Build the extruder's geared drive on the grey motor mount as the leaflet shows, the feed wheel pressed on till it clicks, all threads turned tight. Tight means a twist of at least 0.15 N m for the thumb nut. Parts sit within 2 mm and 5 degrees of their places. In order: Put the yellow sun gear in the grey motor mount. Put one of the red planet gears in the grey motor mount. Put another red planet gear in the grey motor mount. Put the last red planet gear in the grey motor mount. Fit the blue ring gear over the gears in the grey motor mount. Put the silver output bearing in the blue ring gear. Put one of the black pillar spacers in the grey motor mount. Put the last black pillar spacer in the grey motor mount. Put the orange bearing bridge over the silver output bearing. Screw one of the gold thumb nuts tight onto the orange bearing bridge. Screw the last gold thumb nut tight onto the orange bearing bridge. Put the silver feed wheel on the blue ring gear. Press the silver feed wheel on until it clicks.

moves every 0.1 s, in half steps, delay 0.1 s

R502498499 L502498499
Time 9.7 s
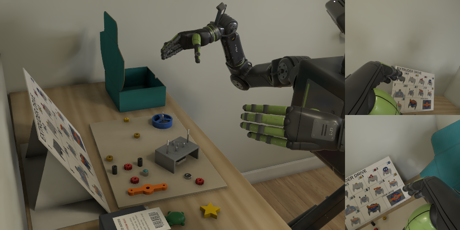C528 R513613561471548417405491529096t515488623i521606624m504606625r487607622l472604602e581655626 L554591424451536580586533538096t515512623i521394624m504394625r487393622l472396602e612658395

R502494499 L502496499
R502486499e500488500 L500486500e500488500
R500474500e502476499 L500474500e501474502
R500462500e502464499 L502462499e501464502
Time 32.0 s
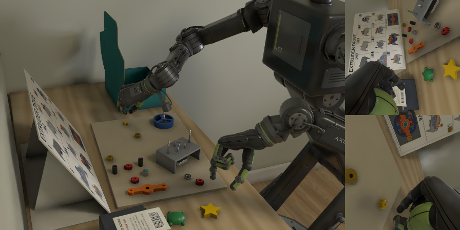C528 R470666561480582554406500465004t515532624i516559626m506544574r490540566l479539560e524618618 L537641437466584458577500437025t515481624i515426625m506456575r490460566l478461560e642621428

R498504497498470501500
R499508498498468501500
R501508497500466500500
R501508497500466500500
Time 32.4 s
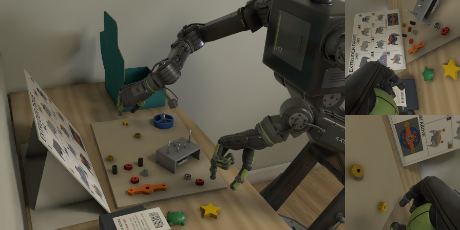C528 R469666560468582548416500445019t515523624i515570626m506544574r490540566l479539560e525617624 L537641437466584458577500437025t515481624i515426625m506456575r490460566l478461560e642621428

R499508498499468498500
R500508500499468498500
R500510500498470501500
R501516502498480501500
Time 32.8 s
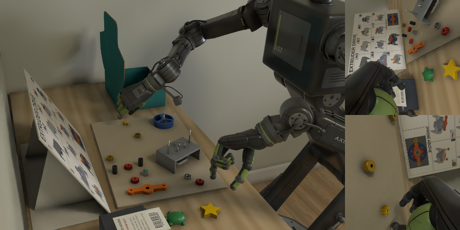C528 R469669559457582538435500424019t515523624i515570626m506544574r490540566l479539560e528614632 L537641437466584458577500437025t515481624i515426625m506456575r490460566l478461560e642621428

R501518502500490500500
R501512502e497496499
hold
hold
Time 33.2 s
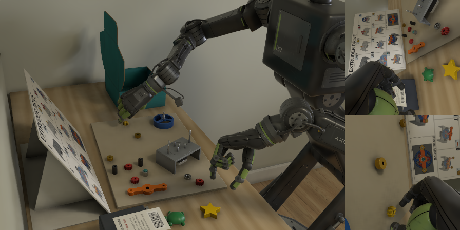C528 R469672559454582534440500420019t515523624i515570626m506544574r490540566l479539560e528614633 L537641438466584458577500437025t515481624i515426625m506456575r490460566l478461560e641621428

hold
R503506498
R502514496
R502514496
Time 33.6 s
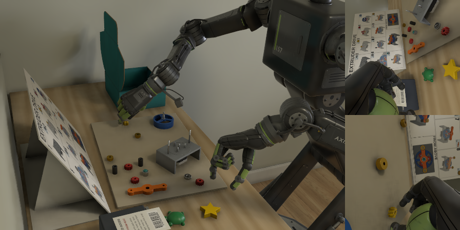C528 R469674558454582534440500420019t515523624i515570626m506544574r490540566l479539560e528615632 L537641438466584458577500437025t515481624i515426625m506456575r490460566l478461560e642621428

R503510501
hold
R501500502
hold
hold
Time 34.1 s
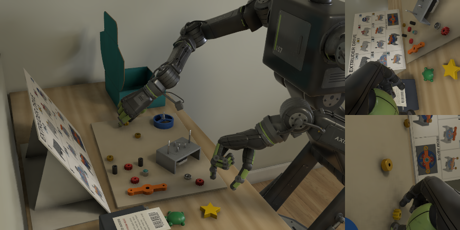C528 R469675558454582534440500420019t515523624i515570626m506544574r490540566l479539560e528616632 L538641437466584458577500437025t515481624i515426625m506456575r490460566l478461560e642621428

Rt500506500i500494500
hold
Rt500506500i500493500
Rt500505500i501492500
Rt500504500i501492500
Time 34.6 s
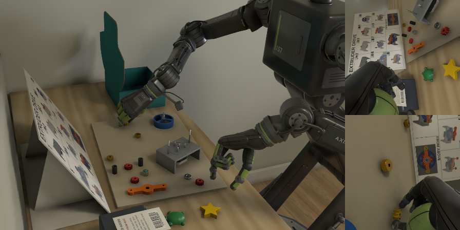C528 R469675558454582534440500420012t515529624i515567626m506544574r490540566l479539560e528616632 L537641437466584458577500437025t515481624i515426625m506456575r490460566l478461560e641621428

Rt500504500i501491499
Rt500505500i501490499
Rt500504499i501492498
Rt501508497i502489496m500500498r500500498l500500498
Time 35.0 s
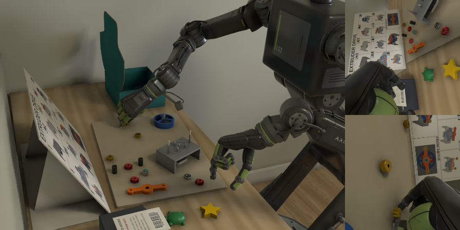C528 R469675557454582534440500420006t515532625i515562627m506544574r490540566l479539560e528616632 L537641437466584458577500437025t515481624i515426625m506456575r490460566l478461560e641621428

Rt502511496i502487495m500500497r500500497l501500497
Ri502488496m500500497
Rt502511497m500500497r500500497l501501497
R502496503t501510497m500500497r500500497
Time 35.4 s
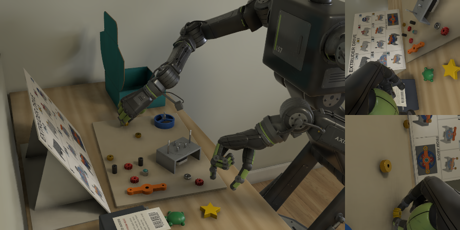C528 R469675558454582534440500420004t515533624i516559626m506544572r490540563l479539557e528616632 L537641437466584458577500437025t515481624i515426625m506456575r490460566l478461560e641621428

R502478503500498500500m500500497l500500498
R507456496500492500500t501508498i502491498m500500497r500500497l500500498
R520440480500482500500t501505499i501494499m500500497l500500498
R539438461500472500500t501506499r499501499
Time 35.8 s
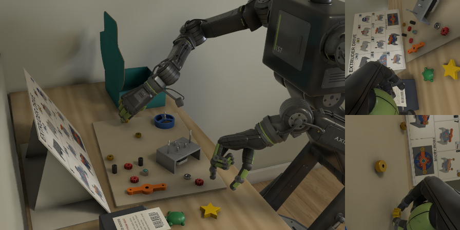C528 R470669557453582532444500417005t515532624i516559626m506544568r491540559l479540554e527612634 L537641438466584458577500437025t515481624i515426625m506456575r490460566l478461560e641621428

R553442445500466500500r499502500
R561450435500464500500m500500501l500500501
R567458429499464498500r500501501e483484480
R568464428499464498500e481484474
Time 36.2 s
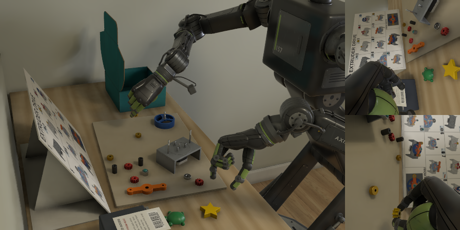C528 R481658544446582519466500406005t515532625i516559626m507544567r490542559l478540554e525608632 L538641438466584458577500437025t515481624i515426625m506456575r490460566l478461560e641621428

R567468427500464500500
R569474426500464500500
R571480425499462498500
R570486427499464498500
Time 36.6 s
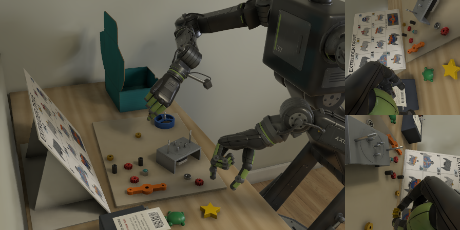C528 R494652529443582506490500401005t515532625i516559626m507544567r490542560l478540554e522607626 L537641437466584458577500437025t515481624i515426625m506456575r490460566l478461560e642621428

R567492429500466500500
R563502434500466500500e486500452
R551516446500470500500e492504460
R538526462499478498500e497510473
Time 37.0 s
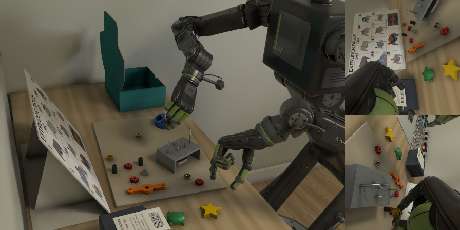C528 R510651511444582490519501402005t515532625i516559626m507544567r490542560l478540554e518608613 L538641437466584458577500437025t515481624i515426625m506456575r490460566l478461560e642621428

R520532483497486499500
R507526496498492501500
R501514502500496500500
hold
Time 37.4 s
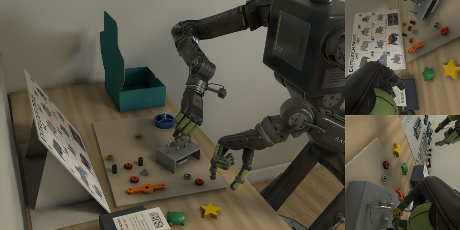C528 R514657507445582484528500404005t515532625i516559626m507544567r490542560l478540554e519610612 L537641437466584458577500437025t515481624i515426625m506456575r490460566l478461560e641621428

hold
L503498501500514500500
L503498501500528500500
L504498500500532500500
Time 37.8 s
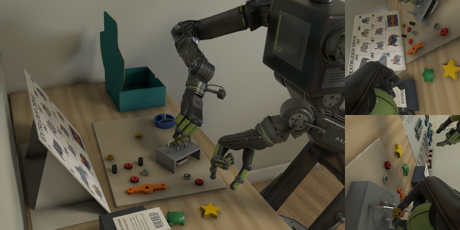C528 R514658507446582484529500404005t515532625i516559626m507544567r490542560l478540554e519610612 L538641437463584460573500431025t515481624i515426625m506456575r490460566l478461560e642618427

Rt502507498 L504496500500532500500
L503496501500532500500
L502496499500532500500
L502498499500532500500
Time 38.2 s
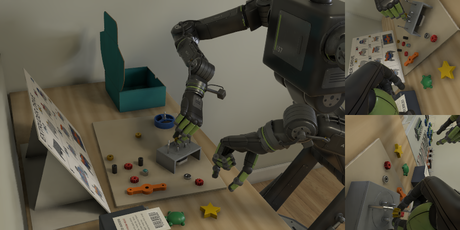C528 R514658507445582484529500404005t516532625i516560627m507544567r490542560l478540554e519610612 L538641437455584469556500417025t515481624i515426625m506456575r490460566l478461560e643615426

L503498501500532500500
L503496501500532500500
L503496501500532500500
L502498499500532500500
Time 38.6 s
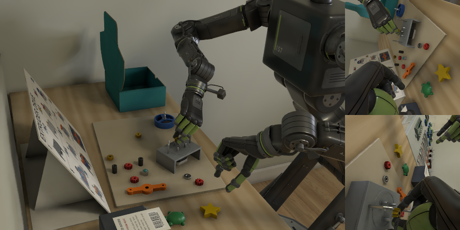C528 R514658507446582484529500404005t516532625i516560627m507544567r490542560l478540554e519610612 L538641437449584481535500406025t515481624i515426625m506456575r490460566l478461560e640615425

L502498499501530502500
L501496502501518502500
L502496503500506500500
R502498503
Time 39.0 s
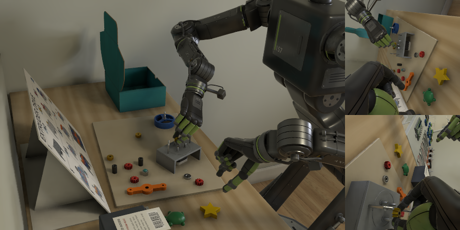C528 R514658507446582484529500404005t516532625i516560627m507544567r490542560l478540554e519610612 L538641437446584492515500401025t515481624i515426625m506456575r490460566l478461560e636616425

hold
L501498502
hold
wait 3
R506498498
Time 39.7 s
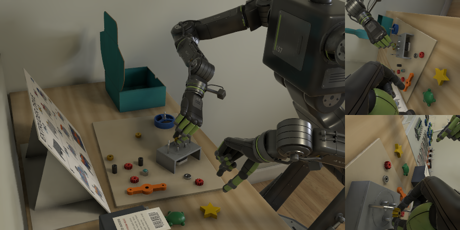C528 R514658507446582484529500404005t516532625i516560627m507544567r490542560l478540554e519610612 L538641437446584492515500401025t515481624i515426625m506456575r490460566l478461560e635616425

R511500495
R510502496
R504504500
R501506502
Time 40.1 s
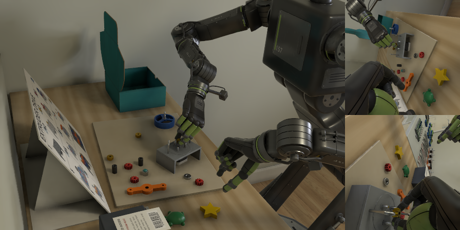C528 R515658506446582484529500404005t516532625i516560627m507544567r490542560l478540554e519611611 L538641437446584492515500401025t515481624i515426625m506456575r490460566l478461560e635616425

R502506503
R502506503
R501508502
R499508503
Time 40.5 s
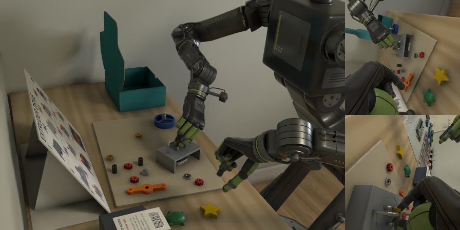C528 R516660506445582483529500404005t515532624i516559626m507544567r490542560l478540554e519612611 L538640437446584492515500401025t515481624i515426625m506456575r490460566l478461560e635616425

R499508503t501507498
R498510504t502508498i501493498m500500499r500500499
R498512504t502509498i501492497l500501499
R498512504t503510497i501491497m500500498r500501498l500501498
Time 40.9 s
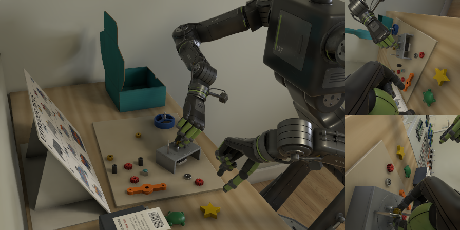C528 R516660506445582483529500404005t514532624i516559626m507544567r490542560l478540554e520613611 L538640437446584492515500401025t515481624i515426625m506456575r490460566l478461560e635616425

Rt504511497i502490497m500500497r500501498
Rt505511497i502489497r500501498l500501498
Rm500501498r500501498
hold
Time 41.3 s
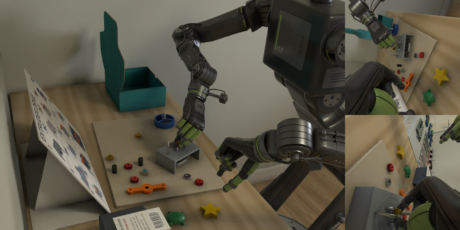C528 R516660506445582483529500404004t513533624i516559626m507544564r490543557l478542552e520613611 L538641437446584492515500401025t515481624i515426625m506456575r490460566l478461560e635616425

R500502504
R500492504
R500484504
R502478503t504508498i501490497m500500499
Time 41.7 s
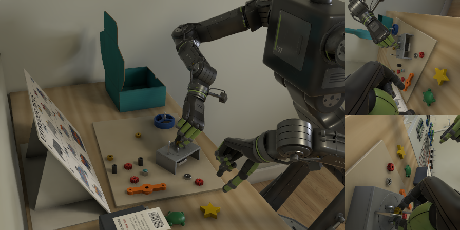C528 R515659506446582484529500404004t516533624i516560626m507545563r490543556l478542551e519612611 L538641437446584492515500401025t515481624i515426625m506456575r490460566l478461560e635616425

R502482503t501505499i500493498
R501490502t500504499m500499502r500499501l501499501
Rt500506499i501494498m500499503r500499502l501499502
Rm500499504r500499503
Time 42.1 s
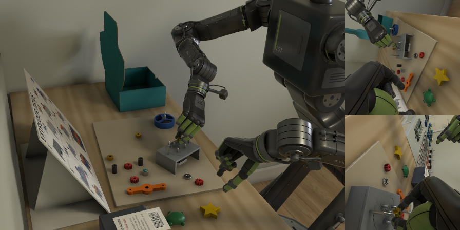C528 R515657506445582484529500404005t516532624i515560626m507545564r490542557l478541552e519611611 L538641437446584492515500401025t515481624i515426625m506456575r490460566l478461560e635616425

R501496502l500499502
R495480508500506500500
R487460517500514500500 L502496503
R468458539500522500500
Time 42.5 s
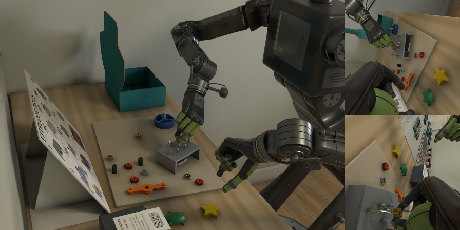C528 R514655507445582485526500403005t516532625i516560626m507544567r490542559l478540554e519611611 L538641437446584492515500401025t515481624i515426625m506456575r490460566l478461560e635616424

R448472564500530500500
R435488577500534500500
R432500579500536500500e513492554
R430508580498538501500e514492548
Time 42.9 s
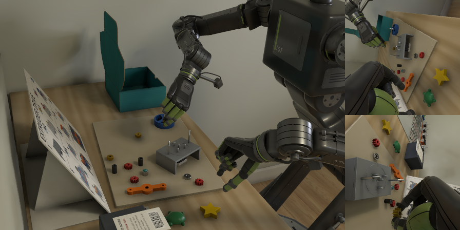C528 R502650520443582498504500400005t516532625i516560626m507544567r490542559l478540554e519608620 L538640437446584492515500401025t515481624i515426625m506456575r490460566l478461560e636616424

R430514580501538502500e516500544
R432520579501536502500e517504539
R432524576500536500500
R434532575500536500500
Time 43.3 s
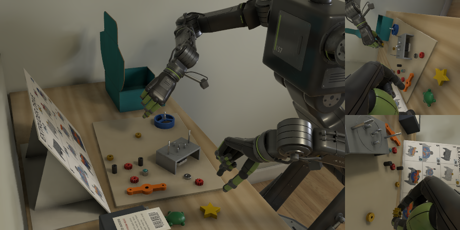C528 R487654538445582514476500403005t516532625i516560626m507544567r490542559l478540554e523607630 L538640437446584492515500401025t515481624i515426625m506456575r490460566l478461560e636616425

R434536575501536502500
R440542569501534502500t499506498m500500501r500500501
R448546559500532500500
R465548541498526501500
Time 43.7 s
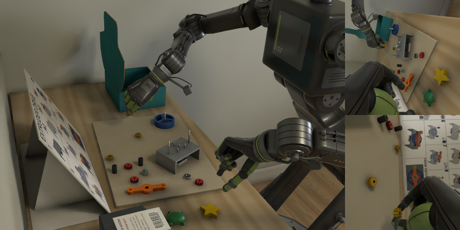C528 R471664555452582530448501414005t515532624i516560626m507544568r490542560l478540554e527611634 L538640437446584492515500401025t515481624i515426625m506456575r490460566l478461560e636616424

R480548524499520503500t500507498
R491540513501512502500t501506498l501500500
R498528504
R503516501e498502494
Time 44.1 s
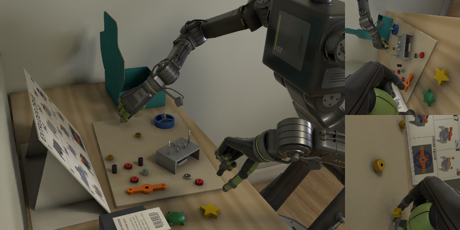C528 R468673558454582534440500420005t515532624i515560626m507544568r490542560l479540554e528615632 L538640437446584492515500401025t515481624i515426625m506456575r490460566l478461560e636616424

R503504501
hold
hold
Ri501495499
Rt500502500i500498500
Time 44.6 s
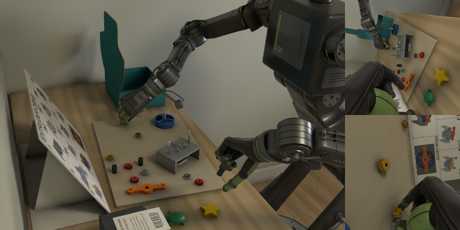C528 R469674558454582534440500420005t515532624i515560626m507544568r490542560l479540554e528615632 L538640437446584492515500401025t515481624i515426625m506456575r490460566l478461560e636616424

Rt500499500i500501500
Rt500497500i500502499
Rt500495500i499504499
Rt500489500i499512499m500500502r500500502l500500502
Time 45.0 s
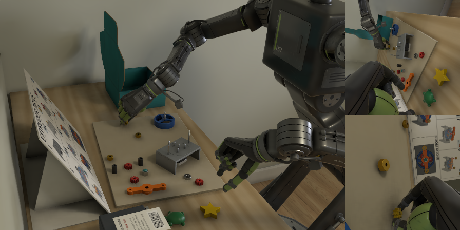C528 R469674558454582534440500420007t515531624i516561626m507544568r490542560l479540554e528615632 L538640437446584492515500401025t515481624i515426625m506456575r490460566l478461560e636616424

Rt500493500i499509500r500498503l500499503
Rt500497500i500505500m500500502r500498503l500498503
Rm500500502r500499503l500499502
Rm499500502l500500502
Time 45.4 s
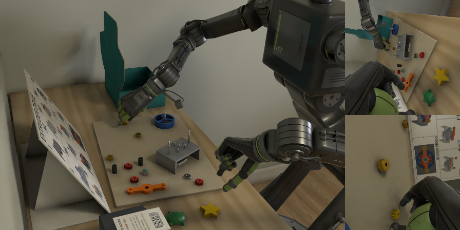C528 R469674558454582534440500420019t515523624i515571626m506544571r490540565l478539558e528615632 L538640437446584492515500401025t515481624i515426625m506456575r490460566l478461560e636616425

Rm499500502r500500502
Ri500499500m500500502
Rm500500502
Rm500500502
R501484502
R501470502l500500501
R501480502
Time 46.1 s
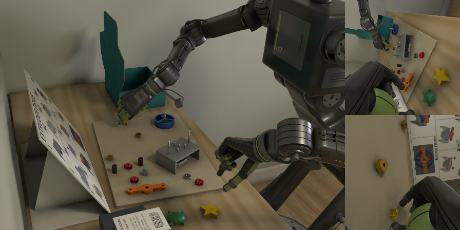C528 R468672558454582534440500420019t515523624i515571626m506543574r490540566l478539559e528615632 L538640437446584492515500401025t515481624i515426625m506456575r490460566l478461560e636616425

R501502502
R501508502
hold
hold
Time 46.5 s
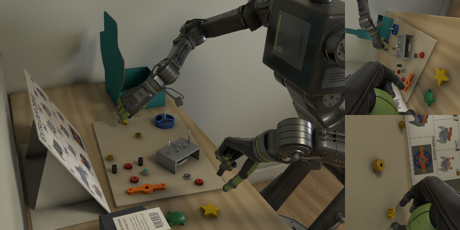C528 R468672558454582534440500420019t515523624i515571626m506543574r490540566l478539560e528614633 L538640437446584492515500401025t515481624i515426625m506456575r490460566l478461560e636616424

hold
R501504502500512500500
R498508501500524500500
R497510499500528500500
R497508499498526501500
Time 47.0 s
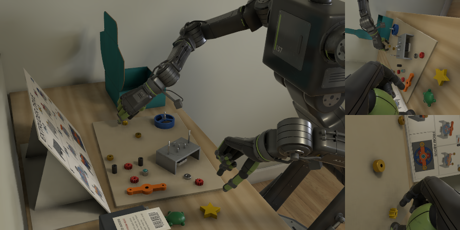C528 R468673558457582538434500425019t515523624i515571626m506543574r490540566l478539560e527616630 L538640437446584492515500401025t515481624i515426625m506456575r490460566l478461560e636616424

R501508502500516500500
R500508504
R501506502
R501502502
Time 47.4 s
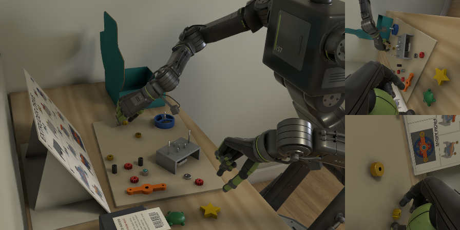C528 R468675558463582543425500434019t515523624i515570626m506543574r490540566l478539560e527619626 L538640437446584492515500401025t515481624i515426625m506456575r490460566l478461560e636616424

hold
hold
Rt500504500i500494500
hold
Rt500504500i500493500
